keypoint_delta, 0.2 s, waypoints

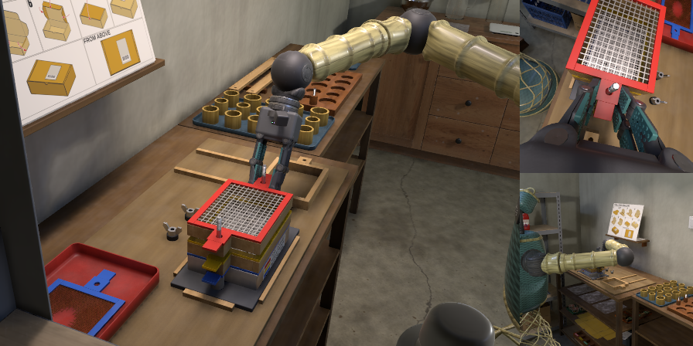R 46 550 980, -18 86 -47, -93 0 36, 31. Base. Camera 675, 3 48 88, 100 -6 0

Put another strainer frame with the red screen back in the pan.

R501506501470500509528500486 B500500500
